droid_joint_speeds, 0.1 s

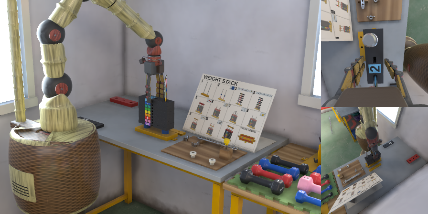R joints 22 -3 32 102 0 48 71, 471 -181 905, 1 -1 -100, -100 5 -1, 68. Torso joints 91. Base. Camera -1257 -1561 1562, 75 58 -30, 62 -79 1

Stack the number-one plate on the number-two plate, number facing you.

[0.01, -0.10, -0.13, -0.02, 0.00, 0.24, -0.01, 0.49, 0.000, 0.000, 0.000, 0.00]
